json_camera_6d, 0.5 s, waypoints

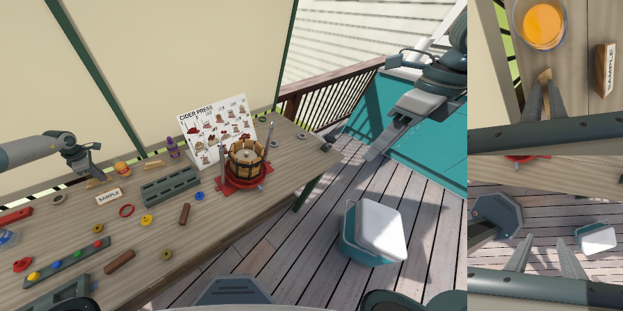R 373 -9 409, 0 69 72, 86 -37 36, 49. L -652 108 773, -4 64 77, 54 66 -52, 13. Base. Head -1 46. Camera 665, 0 -69 -72
{"right": {"position": [0.373, -0.009, 0.409], "rotation": [-0.514, -0.621, 0.591, 0.858, -0.369, 0.358], "gripper": 0.049}, "left": {"position": [-0.652, 0.108, 0.773], "rotation": [0.843, -0.392, 0.368, 0.536, 0.664, -0.521], "gripper": 0.013}, "base": [0.000, 0.000, 0.000], "head": [-0.019, 0.804]}

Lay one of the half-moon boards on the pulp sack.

{"right": {"position": [0.373, -0.009, 0.409], "rotation": [-0.514, -0.622, 0.591, 0.858, -0.369, 0.358], "gripper": 0.049}, "left": {"position": [-0.652, 0.067, 0.730], "rotation": [0.843, -0.393, 0.368, 0.536, 0.664, -0.520], "gripper": 0.000}, "base": [0.000, 0.000, 0.000], "head": [-0.020, 0.803]}
